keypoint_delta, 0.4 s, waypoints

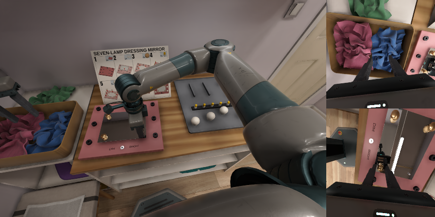R -104 511 300, 0 100 0, -22 0 97, 33. L -569 415 314, 0 100 0, 90 0 43, 60. Base. Head -19 49. Camera 570, 0 76 65, 100 0 0

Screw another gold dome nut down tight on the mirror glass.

R500501500492499531508500467 L500500500
